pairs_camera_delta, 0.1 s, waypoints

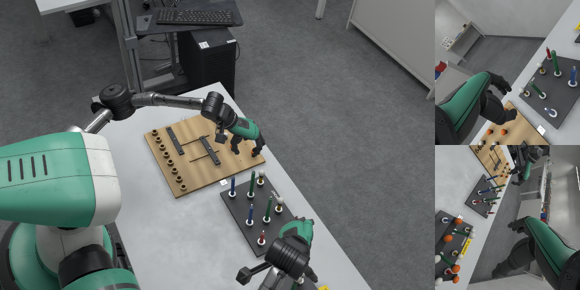R 199 248 936, 53 56 64, -15 -68 72, 96, tips 15 -12 123, 21 106 124, 4 106 125, -13 107 122, -28 104 102. L 91 20 1309, 0 63 78, -100 3 -2, 41, tips 14 -19 124, 24 -74 126, 6 -74 126, -10 -40 66, -22 -39 59. Base. Camera 1211, 1 -63 -78

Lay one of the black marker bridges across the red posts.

R: position x=+0 y=+0 z=+1 rotation rx=-0.4 ry=+0.1 rz=+0.5 | L: position x=-55 y=-40 z=+43 rotation rx=-0.2 ry=-8.7 rz=-9.7 grip=+1 thumb thumb_x=+0 thumb_y=+0 thumb_z=+0 index index_x=+0 index_y=+0 index_z=+0 middle middle_x=+0 middle_y=-1 middle_z=+0 ring ring_x=+0 ring_y=+0 ring_z=-1 little little_x=+0 little_y=+0 little_z=+0 | base forward=+0 left=+0 turn_left=+0.0
